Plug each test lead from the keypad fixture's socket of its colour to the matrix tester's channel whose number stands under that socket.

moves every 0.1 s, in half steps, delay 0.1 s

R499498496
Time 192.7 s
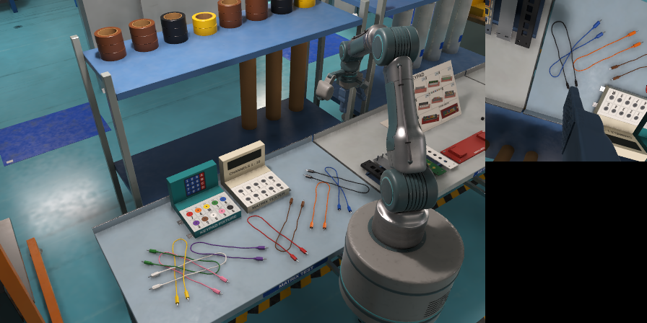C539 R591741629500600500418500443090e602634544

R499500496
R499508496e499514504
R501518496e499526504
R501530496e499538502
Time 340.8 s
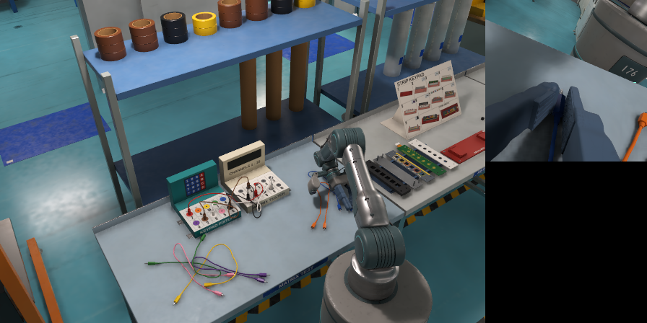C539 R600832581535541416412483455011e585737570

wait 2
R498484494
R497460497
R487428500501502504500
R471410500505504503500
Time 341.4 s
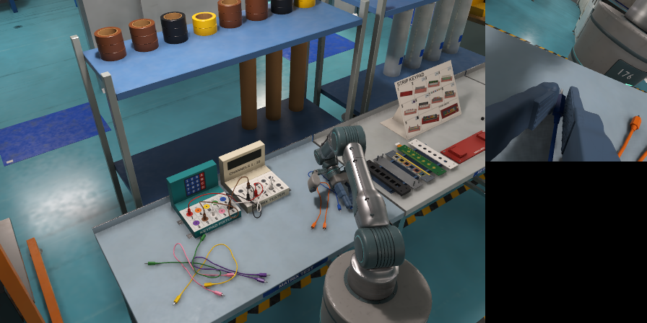C539 R599825581534542416412482456011e585732568

R451400502507504502500
R432400504507504502500
R422402505507506504500
R417406502510508505500
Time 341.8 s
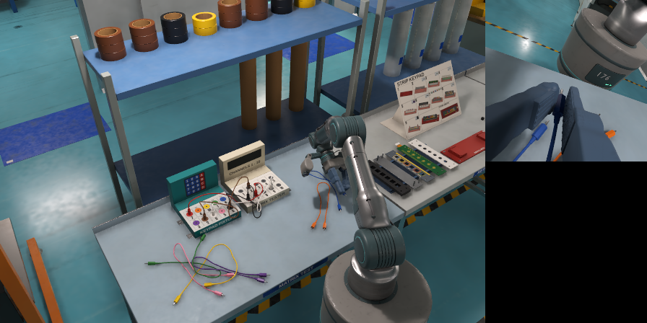C539 R586805582530548417411482457011e580717561

R410414500515508508500
R401424499517508509500
R393436497520510511500
R387448493522510512500
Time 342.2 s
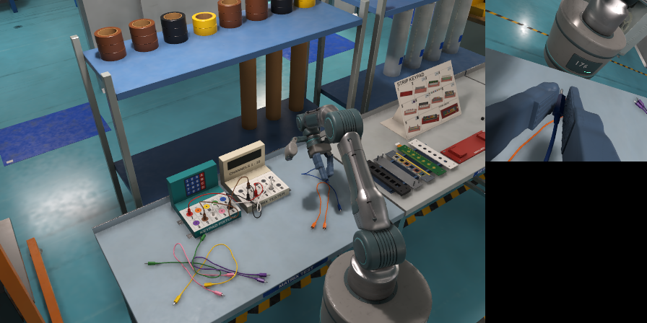C539 R566789583523559423410482460011e574706552

R381462488527510515500
R378474485532510515500
R376484483536512514500
R374494484540512515500
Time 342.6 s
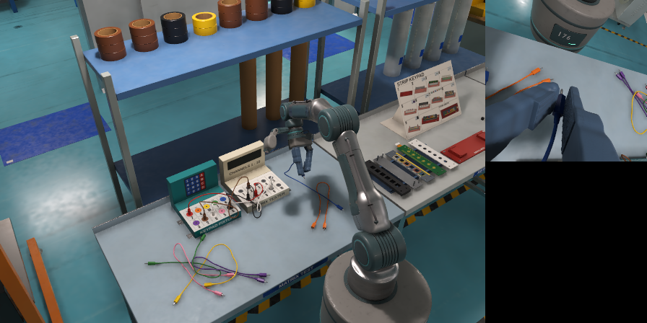C539 R541783580512576436409482462011e567696541

R373500486545514516500
R372502491546514515500
R372502499548514515500
R372502505552514513500
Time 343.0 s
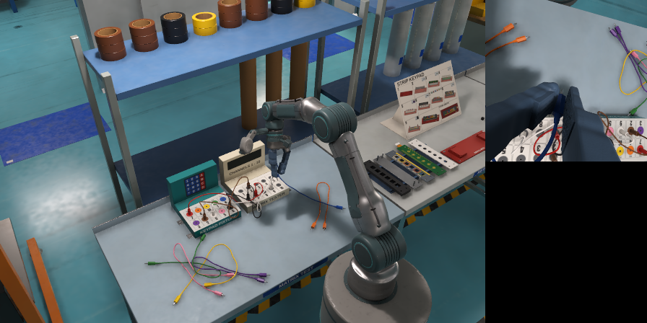C539 R514783578499593463408485465011e561687528

R374502513555514515500
R375502521556514512500
R376504532556514512500
R376506540553512511500
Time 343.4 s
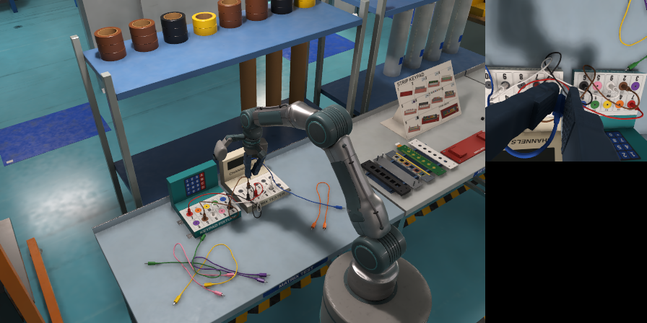C539 R488784582490599501405491470011e554684517

R382512544553512509500
R390526544550512508500
R417556538542510508500
R450590528533508507500
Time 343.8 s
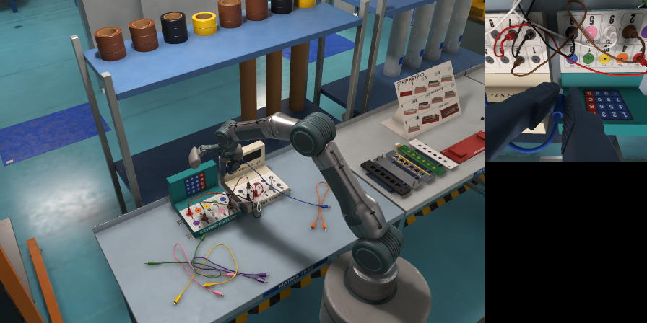C539 R465790591487593534403496476011e542690515

R479610519520504504500
R493612511
R501594504
R506570498
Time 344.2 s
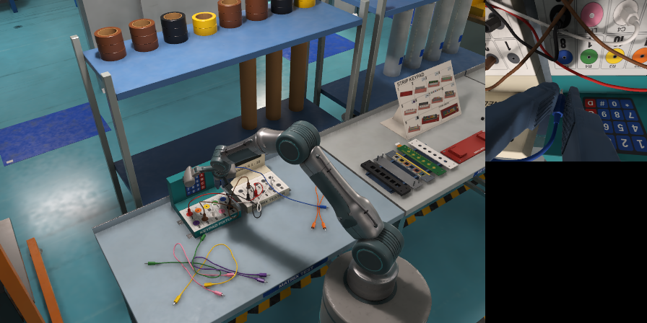C539 R462812594487590542403496477011e534700520

R505542496
R503526497
hold
hold
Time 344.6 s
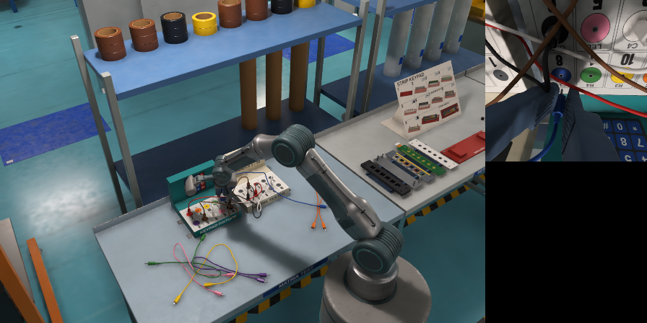C539 R462819593486590542403496477011e532703521

hold
hold
hold
R504498501
R507498502
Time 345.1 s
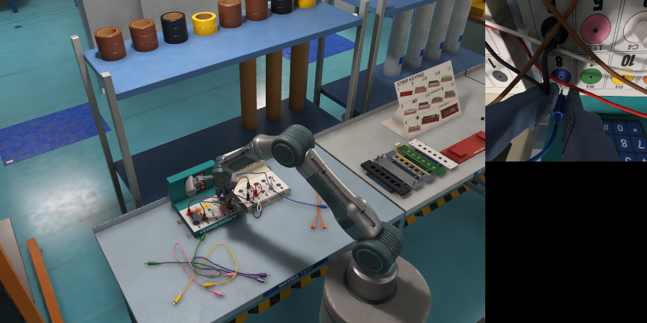C539 R462819593486590542403496477011e532703521

hold
hold
hold
R502502499499500498500
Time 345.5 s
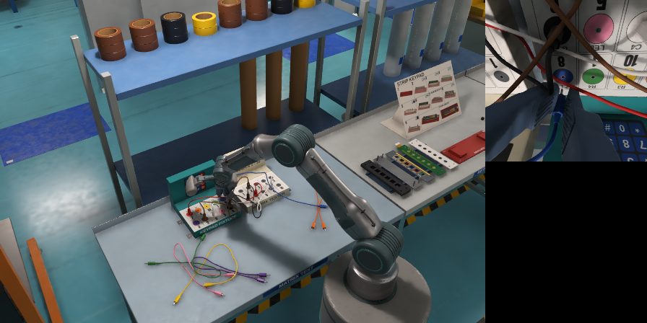C539 R463819594486590542403496477011e532703521

R504506499501500496500
R506506492
R509500487
R509498483
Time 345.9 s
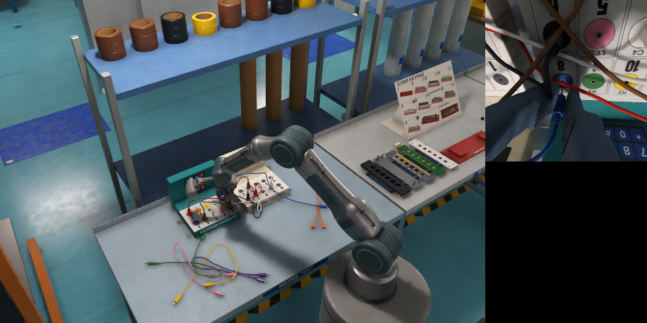C539 R463821592488590543403498477010e531703521

R510498484
R507498489
R505498496
R504500499
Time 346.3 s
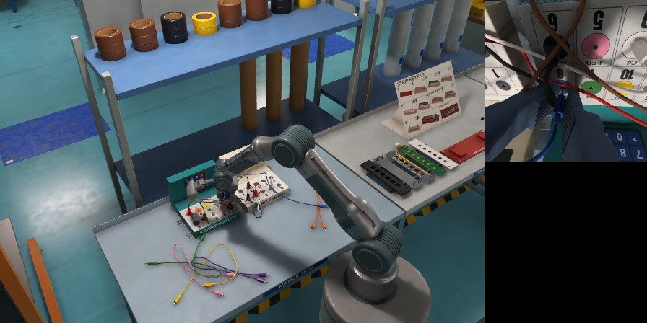C539 R464821590488590543403498477010e531702520

hold
R504502499
R504504499
R502506499
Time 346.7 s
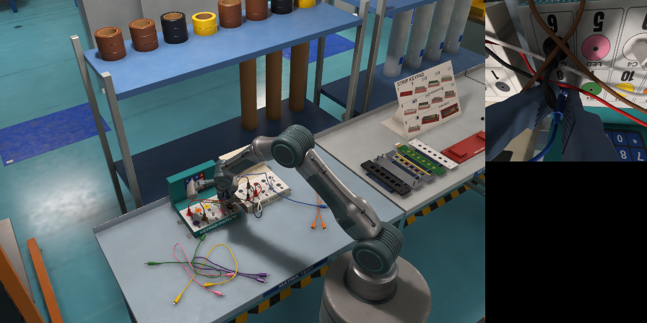C539 R464822590488590543403498477010e531702520

R502504499
R504502499
hold
hold
hold
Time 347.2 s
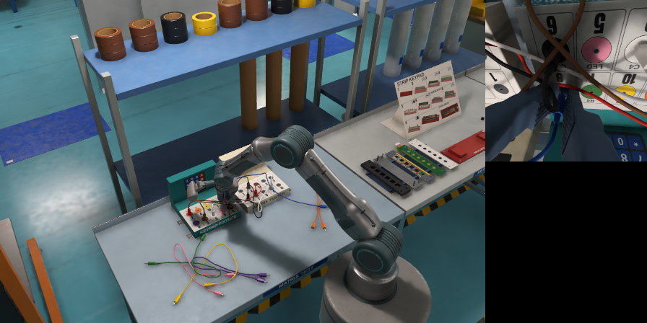C539 R464822590488590543403498477010e531703520

R502510499
R504518499498500501500
R502516499
R504510499498500501510
R504504499500500500505
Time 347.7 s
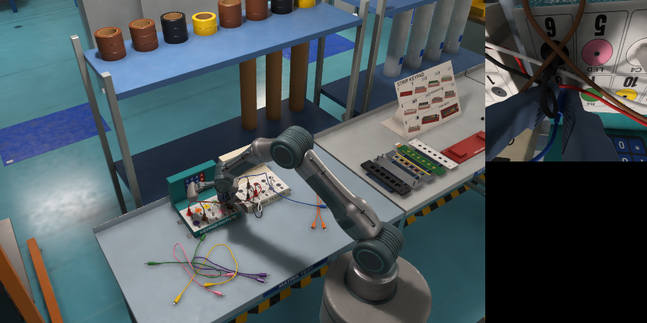C539 R464824590488590543403498477010e530704521

R504498499498500499500
R502494501486500496500
R502492501475500493500
R502490499469500493500
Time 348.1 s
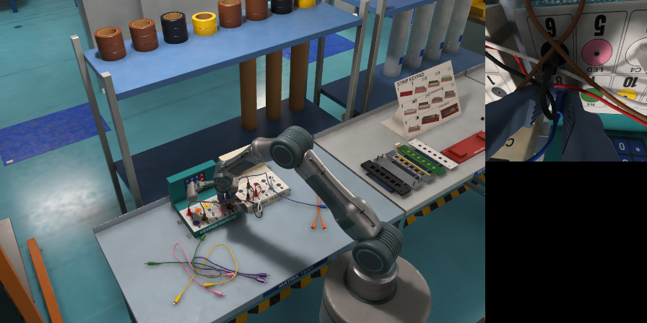C539 R464823591490592537403499478016e531705523

R503490495468500491500
R503490497468500491500
R505494494469500493500
R505496496480500496500
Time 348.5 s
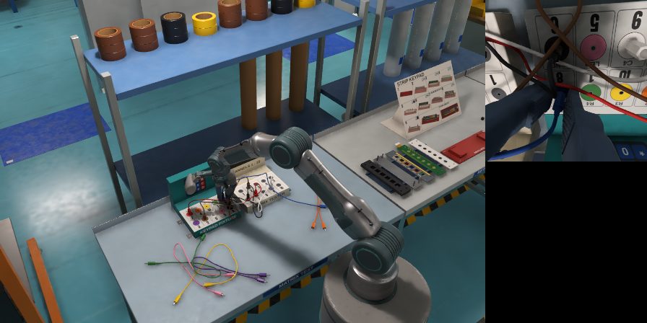C539 R464822590497599515403500478016e530711529

hold
hold
R502498499500500500484
hold
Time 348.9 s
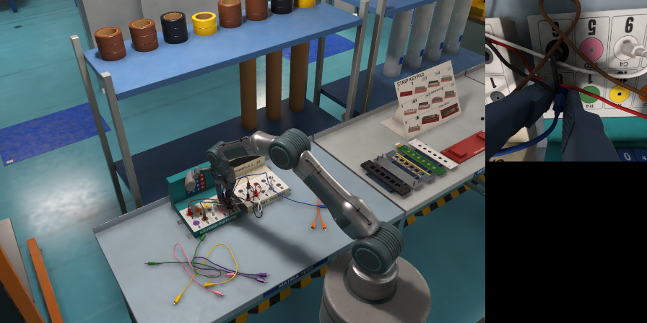C539 R464822590498600509403500478016e530712530

hold
hold
R504498499
R504508499
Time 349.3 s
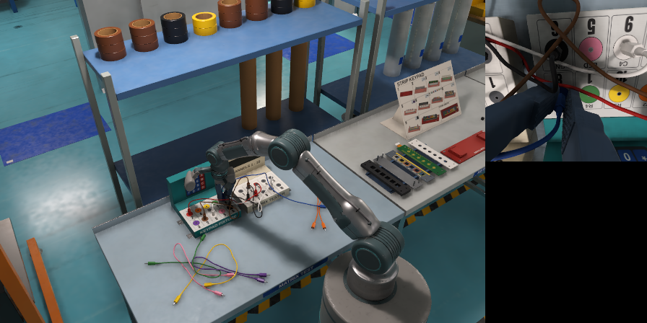C539 R464822590498600509403500477010e530713530

R504520499
R504532499
R504540499
R506536498
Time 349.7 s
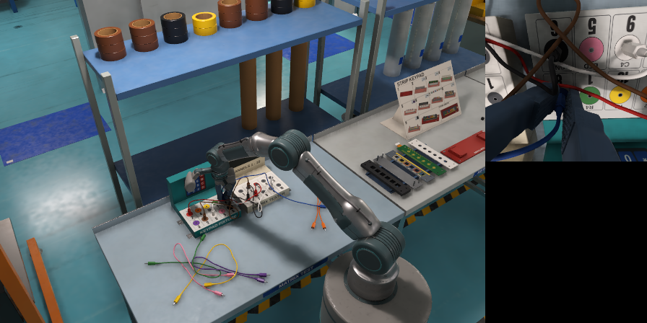C539 R464824590497599510403500478010e529714530

R506532498
R506516498
R505500496
R505498496
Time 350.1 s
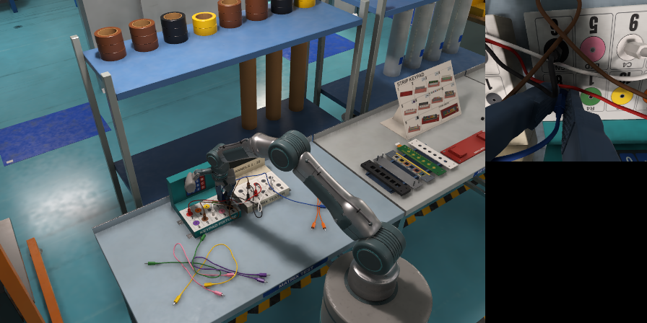C539 R464824590498600509403500478010e529714530

hold
hold
R504498499500500500500
R502498499500500500510
R502498499500500500506
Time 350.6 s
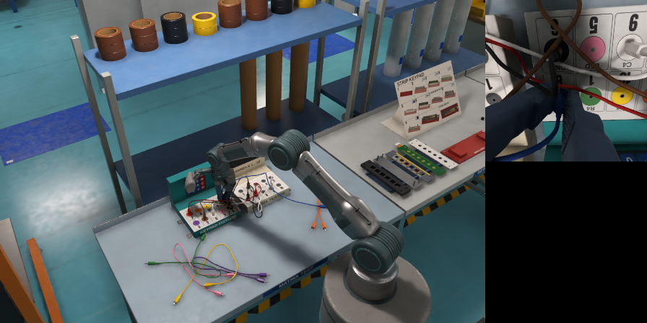C539 R464824590498600509403500477010e529713530

hold
hold
hold
R502496499
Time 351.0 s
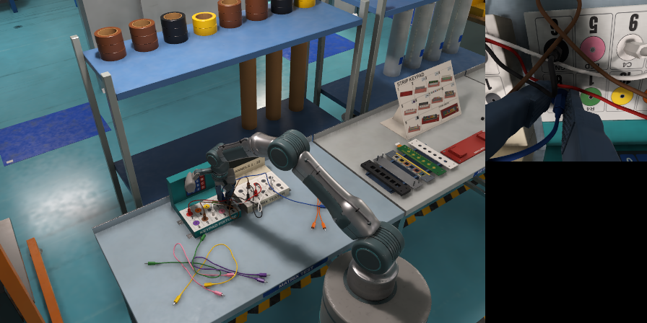C539 R464824590498600509403500477017e529714530

R502492499
R502480499
R502462499
R504434499498498501500
R512412498496494501500
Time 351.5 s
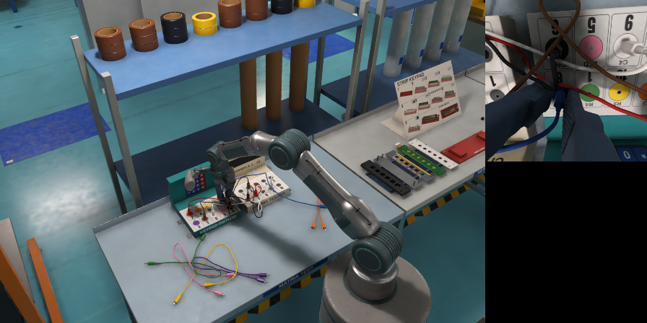C539 R464819590498600509403500477017e531710529

R539406499486480502500
R572420497475468499515
R602450498468458497500
R618478497465454494500
